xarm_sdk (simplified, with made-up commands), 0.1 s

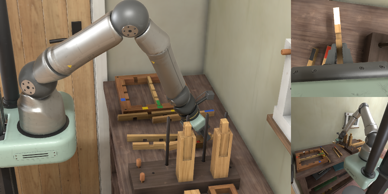R 583 -3 75, 50 14 -86, 25 -97 0, 13. Base. Camera 157 -1336 1041, 14 85 -51, 99 -15 1
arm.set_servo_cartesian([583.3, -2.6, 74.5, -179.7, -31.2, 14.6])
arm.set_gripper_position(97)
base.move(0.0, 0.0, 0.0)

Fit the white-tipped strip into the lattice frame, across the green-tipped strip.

arm.set_servo_cartesian([582.4, 4.6, 74.5, -179.7, -31.2, 14.6])
arm.set_gripper_position(4)
base.move(0.0, -0.2, 0.0)
